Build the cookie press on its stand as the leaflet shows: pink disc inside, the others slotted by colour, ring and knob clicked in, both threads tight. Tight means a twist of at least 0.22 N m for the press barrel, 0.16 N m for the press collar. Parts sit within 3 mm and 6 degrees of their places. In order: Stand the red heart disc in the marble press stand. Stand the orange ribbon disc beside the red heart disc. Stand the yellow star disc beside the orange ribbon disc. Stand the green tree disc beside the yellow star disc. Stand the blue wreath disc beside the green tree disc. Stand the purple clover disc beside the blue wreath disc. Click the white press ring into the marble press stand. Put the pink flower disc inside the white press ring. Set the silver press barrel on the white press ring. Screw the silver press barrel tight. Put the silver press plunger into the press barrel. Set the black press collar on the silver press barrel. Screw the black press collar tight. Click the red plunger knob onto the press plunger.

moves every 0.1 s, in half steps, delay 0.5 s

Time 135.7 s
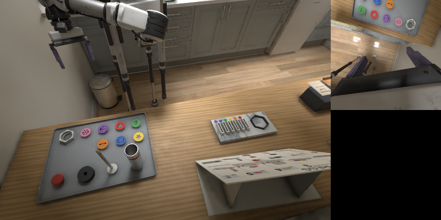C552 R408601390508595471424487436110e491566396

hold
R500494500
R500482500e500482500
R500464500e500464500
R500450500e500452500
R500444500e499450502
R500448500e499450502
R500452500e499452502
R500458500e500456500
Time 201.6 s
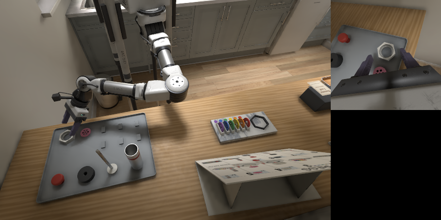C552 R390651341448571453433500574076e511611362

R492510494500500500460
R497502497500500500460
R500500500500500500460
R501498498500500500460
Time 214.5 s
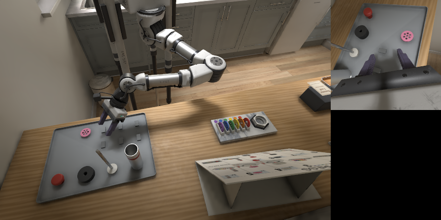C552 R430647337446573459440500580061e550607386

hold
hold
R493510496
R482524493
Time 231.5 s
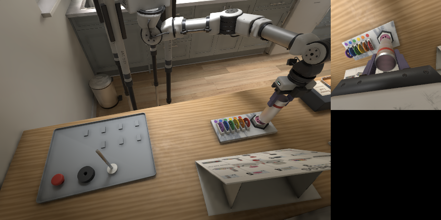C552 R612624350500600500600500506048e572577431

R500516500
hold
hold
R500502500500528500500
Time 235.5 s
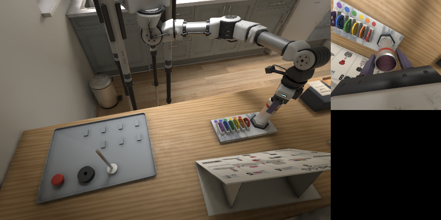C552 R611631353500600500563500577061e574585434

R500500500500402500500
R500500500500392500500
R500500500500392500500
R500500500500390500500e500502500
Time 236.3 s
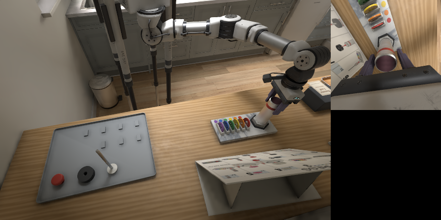C552 R611631353500600500488500599061e574584434

R500500500500390500500
R500500500500390500500
R500500500500390500500e501504498
R500500500500390500500
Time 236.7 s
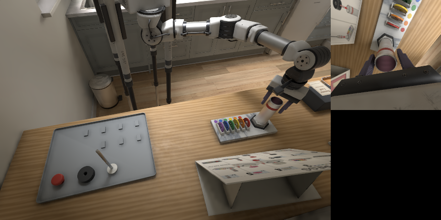C552 R611631353500600500422500562061e574584434

R500500500500390500500
R500500500501392498500
R500500500501392498500
R500500500500390500500
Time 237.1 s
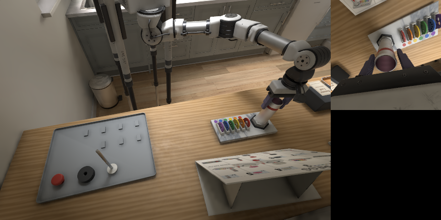C552 R611631352500600500401500489061e573583434

R500500500500394500500
R500500500500410500500
R500500500500432500500
R500500500500462500500
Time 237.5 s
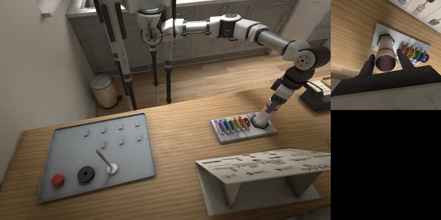C552 R611631352500600500437500423061e574583434

R500500500500486500500
hold
hold
hold
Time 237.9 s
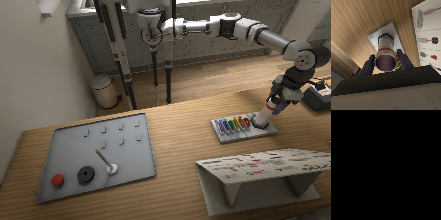C552 R611631352500600500501500400061e573582434

R500500500500500500495
hold
R500500500500502500500
R500500500500504500500
R500500500500508500495
R500500500500526500500
R500500500500548500495
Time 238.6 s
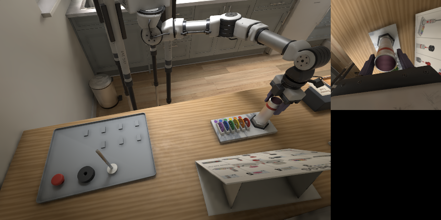C552 R611631352500600500512500401061e573582434

R500500500500576500500
R500500500500598500495
R500500500500608500500
R500500500500608500500
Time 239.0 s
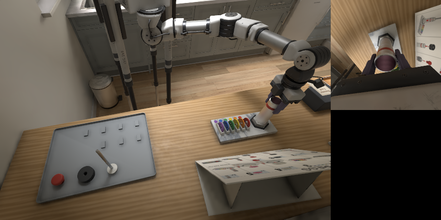C552 R611631352500600500507500400051e573582434

R500500500500608500500
R500500500500610500500
R500500500500610500500
R500500500500608500500
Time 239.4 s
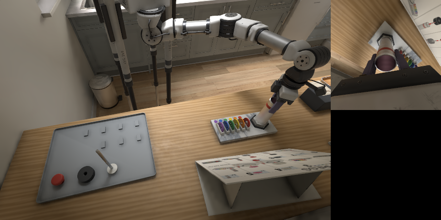C552 R611631353500600500452500412048e573582434

R500500500500608500500
R500500500500610500500e501508498
R498500499500610500500
R498500499500608500500
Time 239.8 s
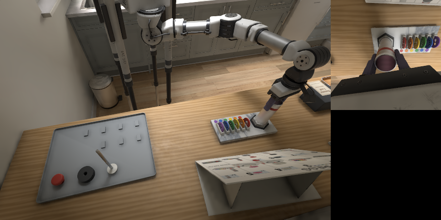C552 R611631353500600500404500471048e574583434

R498500499500608500500
R498500499502610501500
R498500499502610501500
R498500499500610500500
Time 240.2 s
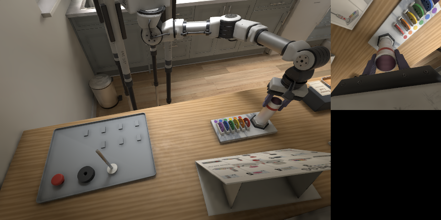C552 R612631353500600500412500547048e574584435

R497500500500608500500
R497500500502606501500
R499500502502590501500
R499500502502568501513
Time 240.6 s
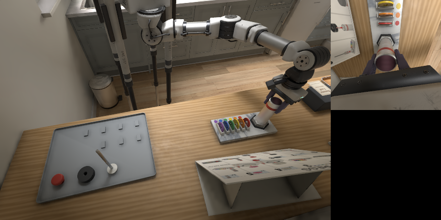C552 R612631353500600500470500595048e574584434

R499500502502538501500
hold
R499500502500502500500
hold
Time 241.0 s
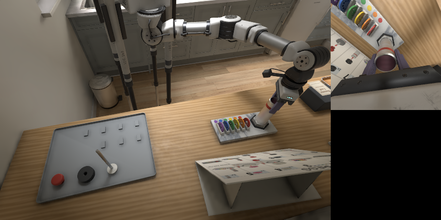C552 R612631352500600500543500590048e574585434

hold
R500500500502496501500
R500500500500476500500
R500500500500450500500
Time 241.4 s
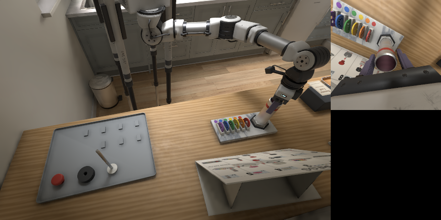C552 R611631353500600500563500577061e574585434

R500500500500422500500
R500500500500402500500
R500500500500392500500e501506498
R500500500500390500500
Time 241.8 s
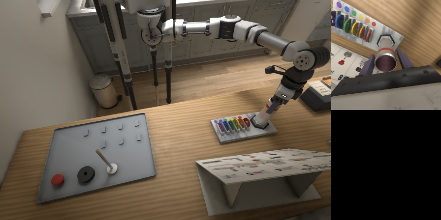C552 R611631353500600500562500579061e574585434

R500500500500392500500
R500500500500392500500
R500500500500390500500
R500500500500390500500
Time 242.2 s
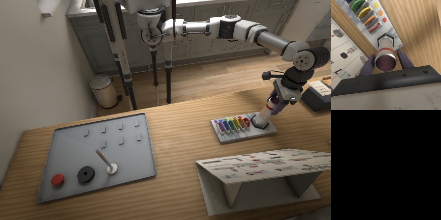C552 R611631353500600500508500600061e574584434

R500500500500390500500
R500500500500390500500
R500500500500390500500
R500500500500390500500
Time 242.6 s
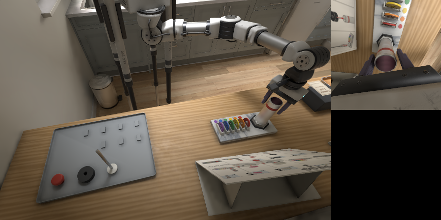C552 R611631353500600500436500577061e574585434

R500500500500390500500
R500500500500390500500
R500500500500390500500
R500500500500390500500e501506498
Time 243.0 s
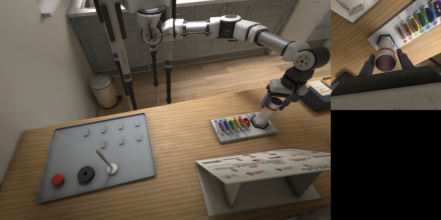C552 R611631353500600500400500508061e574584434

R500500500500392500500
R500500500500392500500
R500500500501390498500
R500500500501392498500
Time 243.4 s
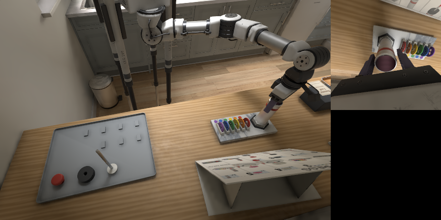C552 R611631353500600500424500435061e574583435

R500500500500410500500
R500500500500432500495
R500500500500462500500
R500500500500488500500
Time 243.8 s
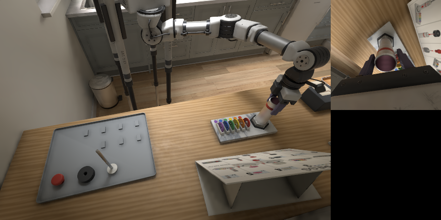C552 R611631353500600499491499400061e574584435

hold
R500500500500504500500
R500500500500504500495
hold
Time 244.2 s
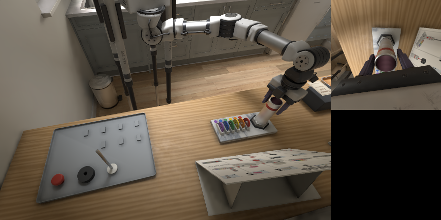C552 R611631353500600500548500412061e574583435

R500500500500500500495
hold
R500500500500500500495
hold
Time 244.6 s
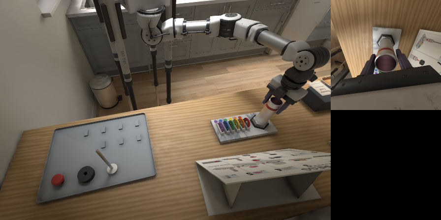C552 R611631353500600500548500412051e574583435

hold
R500500500500524500500
R500500500500552500500
R500500500500580500500
R500500500499598502500
R500500500500608500500
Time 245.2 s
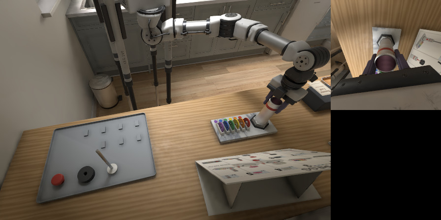C552 R611631353500600500548500412048e573583434

R500500500500610500500
R500500500500612500500
R500500500500612500500
R500500500502612501500
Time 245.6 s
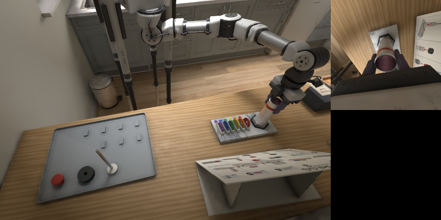C552 R611632353500600500508500400048e574583435

R500500500502610501500
R500500500500610500500
R500500500500612500500
R500500500500612500500
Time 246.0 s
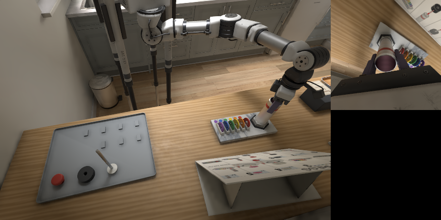C552 R611632353500600500435500424048e574583435

R500500500500612500500
R500500500500612500500
R500500500500608500500
R500500500500590500500
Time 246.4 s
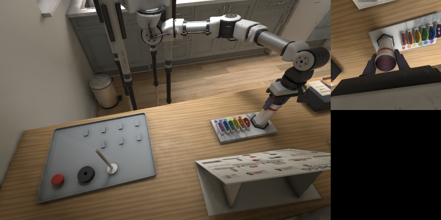C552 R612632353500600500400500493048e574584435

R500500500500574500500
R500500500500568500500
R500500500500570500500
R500500500500566500500
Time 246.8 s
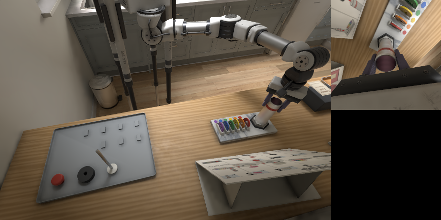C552 R612632353500600500425500566048e574584435

R500500500500562500500e500508500
R500500500500554500504
R498500499500544500500
R498500499500536500500
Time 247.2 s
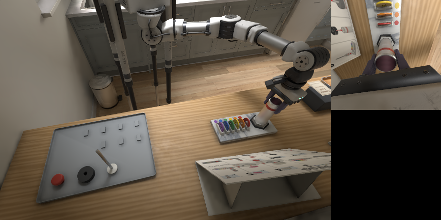C552 R612632353500600500471500596048e574584435

R500500500500526500500
R500500500500520500500
R500500500500514500500
R500500500500510500500
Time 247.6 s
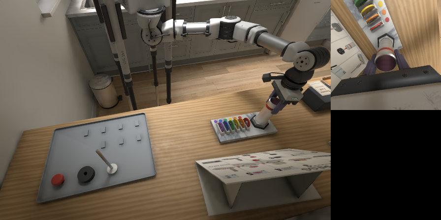C552 R612632353500600500510500600048e574585434

R500500500500508500500
hold
hold
R500500500500504500519
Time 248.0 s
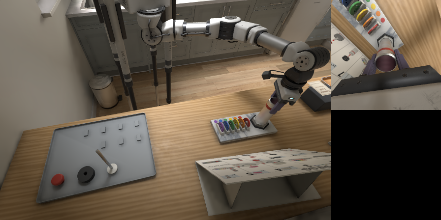C552 R612632353500600500526500597047e574585434

hold
hold
hold
R499496502
R499480502
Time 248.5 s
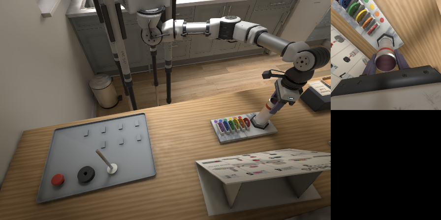C552 R612632353500600500529500596047e574585434

R497458500
R484432494500496500500
R465418489499488502497
R433430481497480503500e493456502
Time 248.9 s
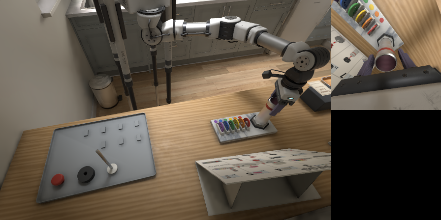C552 R612632352500600500530500595066e574585434

R407454475498474506500e492458509
R392472470498470506500
R391480469496468507495
R388484469496468507500
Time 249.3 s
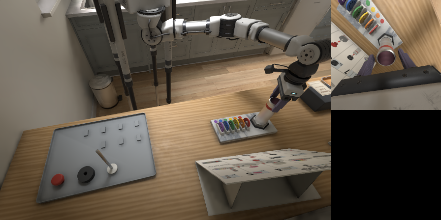C552 R610624352500600500529500596066e573581434

R388486469496468507494
R386488468498470506500
R388490466496470507496
R388490466496470507500
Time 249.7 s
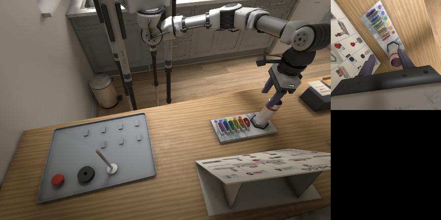C552 R593613347498600498512503599063e572573435

R389492468496470507496
R386492468498470506500
R386494468498468506496
R388494466496468507500
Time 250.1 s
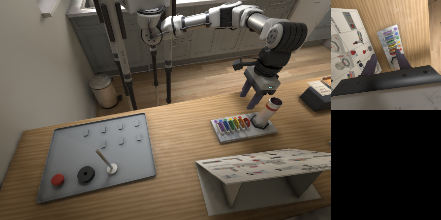C552 R570610341494600495489505599052e571570433

R389496468496470507496
R389494468495470506500
R388496466496470505496
R389496465498470506500e474500437
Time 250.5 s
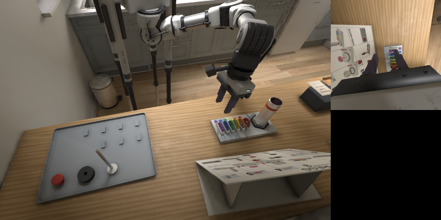C552 R547608334492599491468506595044e569567427

R389498465496470507500e471504435
R390500466496468507500e466502435
R389500468496468505500e461510428
R388500466496470505500e455510426
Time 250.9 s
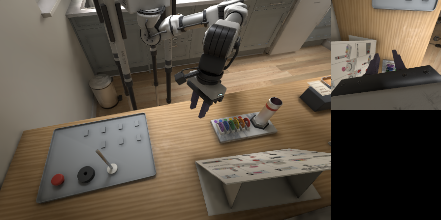C552 R524607328490599486448506585036e565563418

R389502465495470506497
R392504465495468506497
R390504466495468506500e438510428
R389508465496470507500e432520425
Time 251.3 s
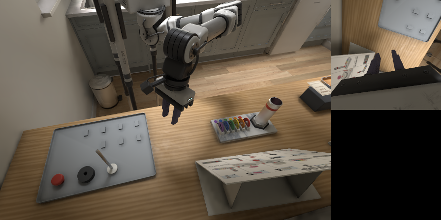C552 R501606321489598482430505571032e558562405

R393514463496470507500e427510434
R406518466496472505500
R418518471496476505500
R441518477497482503500
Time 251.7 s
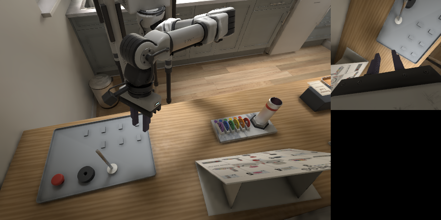C552 R478607313490597478416504554032e547561390

R462516484499488502500
R481508492499494502500
hold
hold
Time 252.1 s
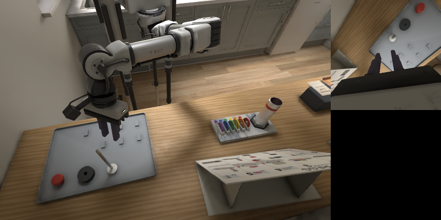C552 R456609306492596474406501535029e532564376

hold
R499518494
R498536490
R497554485500498500500
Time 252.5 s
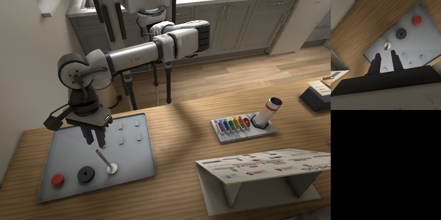C552 R446612303493596472403500526029e525564371

R496560483
R496550486
R496534492500500500496
R499516494
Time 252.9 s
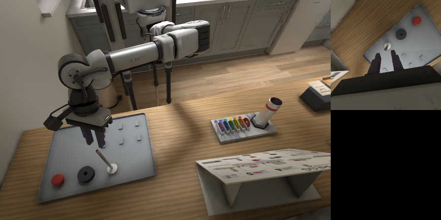C552 R446613302492596472403500526029e525564371

R500506497500502500500
hold
R500500500500500500496
hold
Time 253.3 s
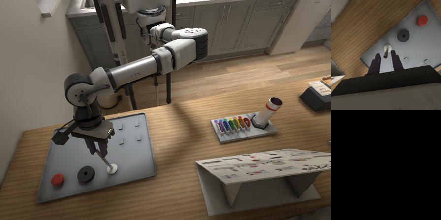C552 R446624299493596472403500525029e524570369

R500500500500500500496
hold
R500500500500500500496
hold
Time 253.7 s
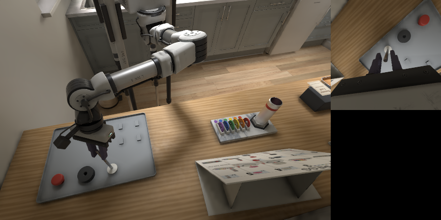C552 R445627299493596472403500526025e523571368

R500500500500500500496
hold
R500500500500500500497
hold
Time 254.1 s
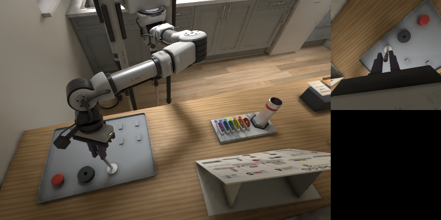C552 R445627299493596472403500525019e523571368

R502494501
R504478501
R515460504500496500500
R543444514500490500500
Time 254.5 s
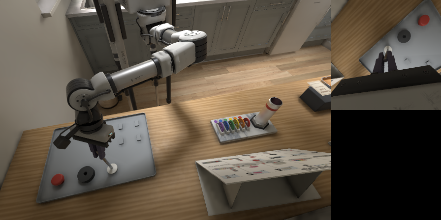C552 R445627299493596472403500525011e523571368

R570440525500484500500
R591444531500480500500
R598452532500478500500
R601458535500478500500e569500552
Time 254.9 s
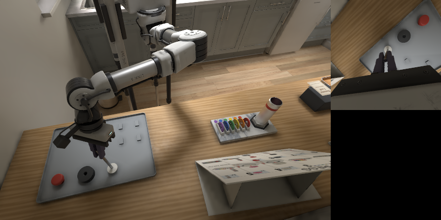C552 R446625299493596472403500525009e524570369

R603462536500478500500e567514551
R604464534500478500500e562504557
R604464534500478500500e556490564
R604464534501478498500e552488566
